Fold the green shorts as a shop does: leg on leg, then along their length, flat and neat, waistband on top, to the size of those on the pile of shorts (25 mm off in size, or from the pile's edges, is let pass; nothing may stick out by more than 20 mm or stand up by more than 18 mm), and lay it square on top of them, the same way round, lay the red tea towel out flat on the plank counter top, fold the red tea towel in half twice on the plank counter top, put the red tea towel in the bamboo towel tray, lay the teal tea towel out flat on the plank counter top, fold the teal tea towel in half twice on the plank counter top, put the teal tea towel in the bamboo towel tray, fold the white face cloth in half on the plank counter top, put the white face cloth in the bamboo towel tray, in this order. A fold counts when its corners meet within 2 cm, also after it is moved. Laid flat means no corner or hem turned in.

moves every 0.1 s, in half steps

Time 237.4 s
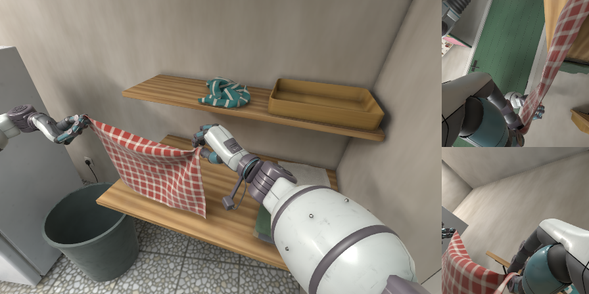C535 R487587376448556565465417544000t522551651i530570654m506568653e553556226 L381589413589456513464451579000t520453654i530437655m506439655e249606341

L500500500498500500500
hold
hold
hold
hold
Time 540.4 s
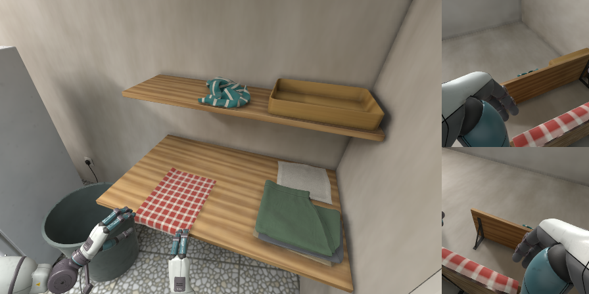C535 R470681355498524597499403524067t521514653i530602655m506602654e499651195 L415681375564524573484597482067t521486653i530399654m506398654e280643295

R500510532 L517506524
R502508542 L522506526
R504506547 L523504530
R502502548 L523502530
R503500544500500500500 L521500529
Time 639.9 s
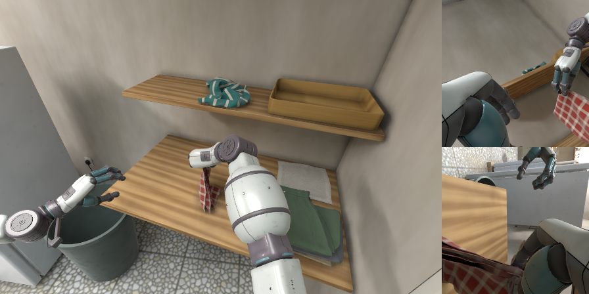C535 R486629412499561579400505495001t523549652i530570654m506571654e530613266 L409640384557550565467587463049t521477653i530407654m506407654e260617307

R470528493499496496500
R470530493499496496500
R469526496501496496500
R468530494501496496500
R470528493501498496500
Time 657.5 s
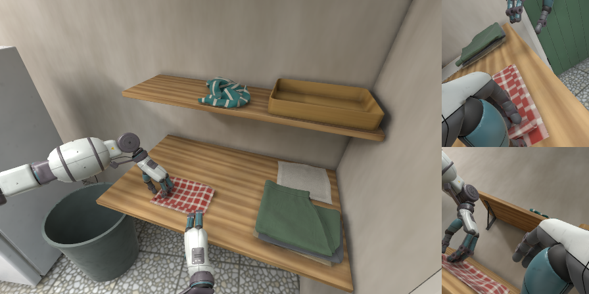C535 R483659355493556582496417556069t521513653i530602655m506603654e499648183 L436674410500600500405500530028t521465653i530418655m506417654e326616350

Lt500499500i500501500m500502500
Lt500499500i500503500m500501500
Lt500495499i500505499m500502499
Lt500501500i500501500m499500500
Lt500498500i500501500m500501500
Lt500502501i500499501m500500501
Lt500499500i500501500m500504500
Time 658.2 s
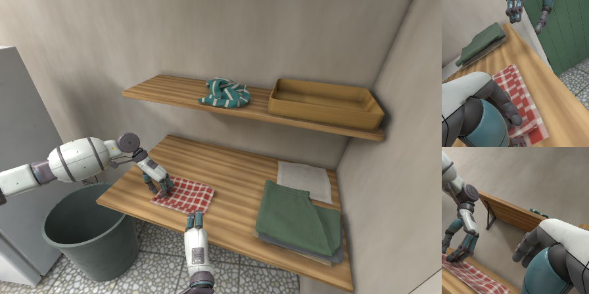C535 R483659355493556582496417556069t521513653i530602655m506603654e499648183 L436674410500600500405500530021t522462653i530421654m506419654e326616350

Lt500498500i500502500m500501500
Lt500499500i500501500m500501500
Li500501500
Lt500497499i500503499m500502499
Lt500499500i500503500m500503500
L500502500t500501500i500501500m501500500
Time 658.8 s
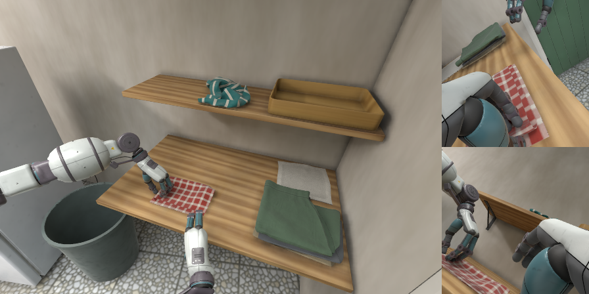C535 R483659355493556582496417556069t521513653i530602655m506603654e499648183 L436674410500600500405500530016t522460653i530425654m506423654e326616350

Lt500497500i500502500m500501500
Lt500499500i500501500m500502500
Lm500501500
Lt500496499i500504499m500502500
Lt500500501i500499500
Lt500499500i500501500m500501500
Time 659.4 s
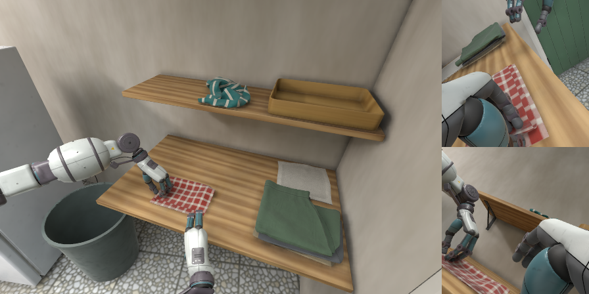C535 R483659355493556582496417556069t521513653i530602655m506603654e499648183 L436674410500600500405500530011t522458653i530427654m506425654e326617350

Lt500495499i500504499m500502499
Lt501490497i500508498m500504499
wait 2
Lt500495499i500503499m500501500
Li500504499m500501500
hold
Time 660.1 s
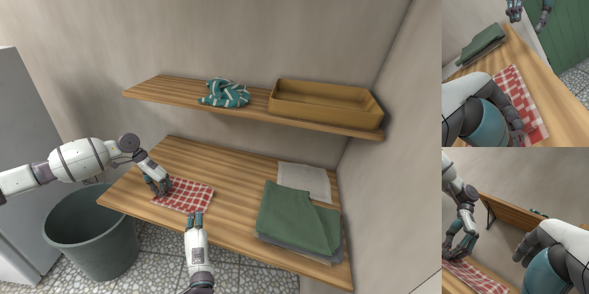C535 R483659355493556582496417556069t521513653i530602655m506603654e499648183 L436674410500600500405500530000t522451651i530432653m506430653e326617350

Lt500495499i499505499m500502500
hold
Lt500494498i500506498
Lt501493498m500502500
hold
Li499506498
Li499507498
Lt500493498
Lt501492498
hold
R499500503t500501500m500499500 L501496502m500501499
R494500506 L501492504502500499500i500508497
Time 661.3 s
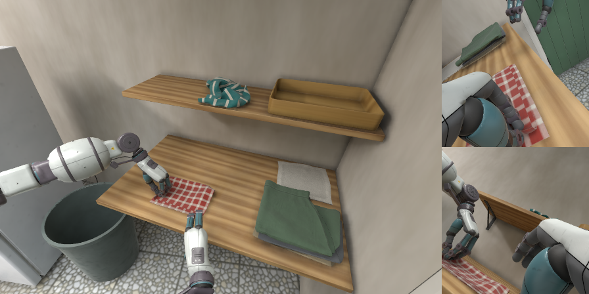C535 R483659355493556582496417556068t522514653i530602655m506602654e499648183 L436674410500600500405500530000t522451652i530432654m506433653e326616350

R489498512497500499500t500502500i500499500 L503484508504500499500
R487498517493500498500t500506500i500496500m500498500 L502480512504500499500m500501500
R484496520493500498500t500502500i500497500m500497500 L502474516506500498500
R480498522491500499500t500504500i500497500m500498500 L505472520506500498500
R480498522491500499500t499500500i500499500 L505470521506498498500
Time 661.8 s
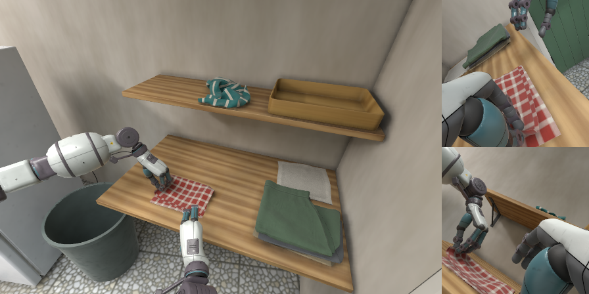C535 R478659360493561579495421561061t522518653i530599655m506600655e487655187 L437668414502600504405501530000t522451652i530432654m506433653e326614352

R482496521491500499500t500501500i500499500m500499500e421538534 L507470521508496497500t501491497
R482496521489502500500t500505500i500496500m500497500e419534535 L506472523509494497500
R481496519489502500500t500501500i500498500e421530536 L506472523509494497500
R483496519489502500500t500503500i500498500e432524536 L507470525509494497500
R484498516489502500500t499500500m500499500e439522536 L507474525509494497500
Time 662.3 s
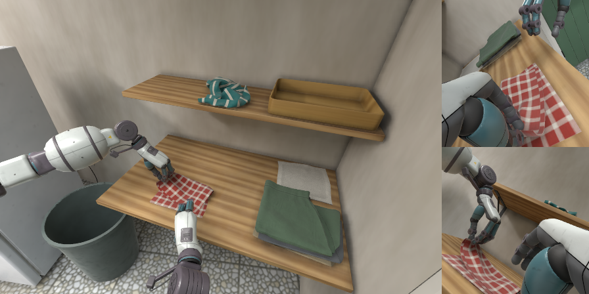C535 R474658364494567574495426567055t522521653i530596655m506597655e468663196 L439661420504599511403501525000t522451652i530432654m506433653e326611353

R485496518489504500500t500501500e449516535 L509474526509494495500
R485496518489504500500t500504500i500496500m500498500e461512533 L507476527509494495500
R483498517489502500500t500501500i500499500e473508533 L507476527509494497500
R484500516489502498500m500499500e481508530 L507478527509494497500
R485496518489500498500t500504500i500497500m500498500e488506534 L510476528513494493500
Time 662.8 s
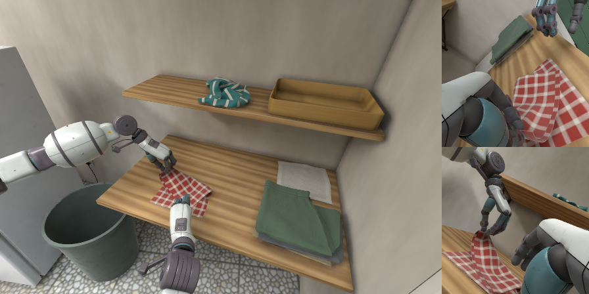C535 R470658369497575566496434575051t521523653i530594655m506595654e459666205 L441654428507598520402503520000t522451652i530432654m506433653e326610355

R485496518487500500500t500501500i500498500e495504534 L510478528514492493500
R484498516487500500500t500502500i500497500m500496500e500502532 L509482526513492493500
R486498515489500500500t500503500i500498500m500498500e505500528 L509484525513494493500
R489498512489500500500t500501500i500499500e510500522 L505488521511496494500
R493498509t500501500i500499500m500499500e517498517 L503492516509496495500
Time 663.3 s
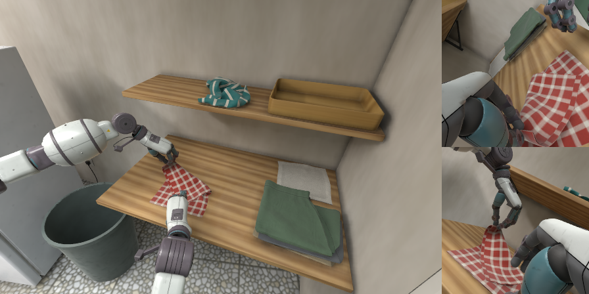C535 R467658372497581558496441581044t522526653i529590655m506591654e459667213 L443650435511595531401507515000t522451652i530432654m506433653e326609355

R495498504496500499500e516498509 L503496509
R498500501e510498503
Re504498501 L501498502
hold
hold
hold
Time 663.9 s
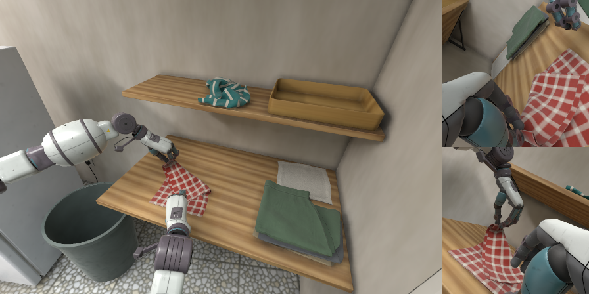C535 R466658372497582557496443582044t522526653i529590655m506591654e461667214 L444650436512594532401507514000t522451652i530432654m506433653e326609355

L503500509504498499500
L507500519506498498500
L511502530508498497500
L514504540511496494500
L516510545513494493500
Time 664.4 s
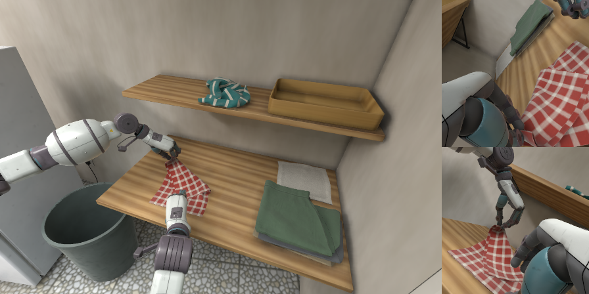C535 R466658372497582557496442582044t522526653i529590655m506591654e461667214 L446650441513592536401509513000t522451652i530432654m506433653e329609355

L517514549514494493500
L518520551516494492500
L515528550516494492500
L514538546514494491500
L512540547514494491500
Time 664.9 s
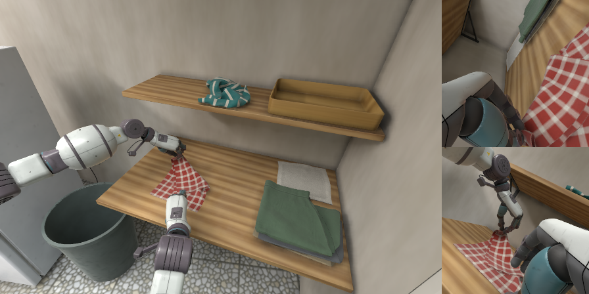C535 R466658372497582557496443582044t522526653i529590655m506591654e461667214 L450656455517586548401515509000t522451652i530432654m506433653e336612354

L511544543513494493500
L512544540509494495500
L510544535505496496500
L508542529503496497500
L505534521501496497500
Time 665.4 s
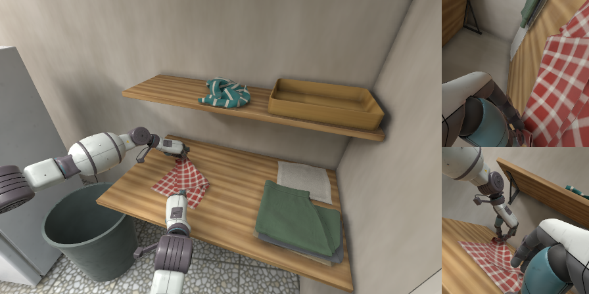C535 R466658372497582557496443582044t522526653i529590655m506591654e461667214 L453667465519582554402519506000t522451652i530432654m506433653e347614353

L503524514
L500510506
L499504503
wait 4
Li499508498
Lt500494498i500506498
Lt500501500i500500499m500497501
